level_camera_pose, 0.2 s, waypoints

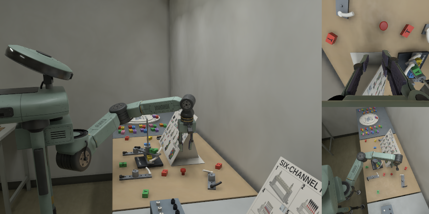R 117 502 1418, -4 98 18, -99 -1 -14, 35. Base. Camera 1478, 0 20 98, 100 2 0
R529626605496598518401499486035 B500500500

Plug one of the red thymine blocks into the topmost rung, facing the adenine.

R544630604501598519400500508035
